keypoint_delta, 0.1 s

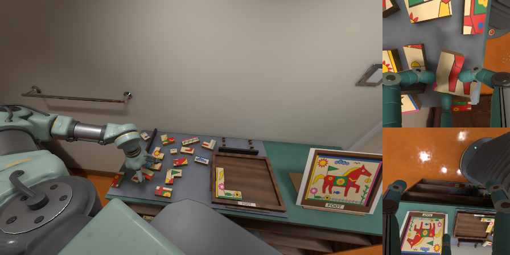R 454 320 -76, 0 100 0, -85 0 53, 142, tips 0 -82 147, 71 41 147, -71 41 147. L -222 581 333, 0 100 0, 31 0 -95, 41, tips 0 30 133, 24 -13 132, -24 -13 132. Base. Camera 1418, 0 67 74, 100 0 0

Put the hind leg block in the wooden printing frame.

R500500501 L567495494507500520491500478t500496498i494503497m506503497 B500500500
